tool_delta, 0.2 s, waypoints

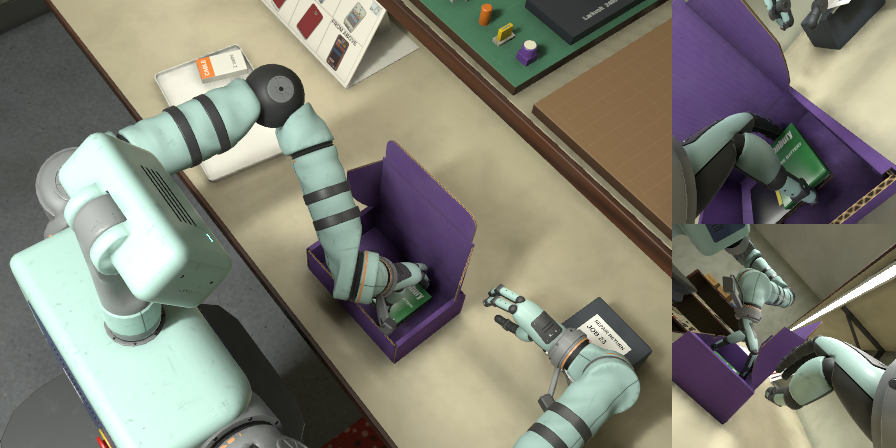R 249 1188 572, -48 70 54, -46 -72 52, 22, tips 13 22 104, 18 57 106, 4 56 106. L 112 1266 632, 0 100 0, -78 0 -63, 78, tips 14 7 104, 17 -84 105, 3 -84 105. Base. Camera 1312, 0 85 52, 100 0 0

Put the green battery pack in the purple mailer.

R500500500500500500501t500501500i500500500m500500500 L500500515500500500485t501485502i500510501m500504500 B500500500
